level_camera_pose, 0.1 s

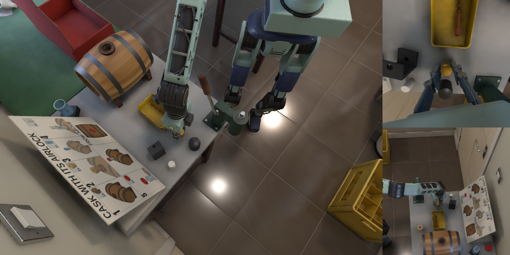R -42 775 294, 1 100 0, 38 -1 92, 32. Camera 1610, 0 93 37, 100 0 0
R490694323501600500538499592032

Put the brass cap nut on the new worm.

R490694324501600500538500592022
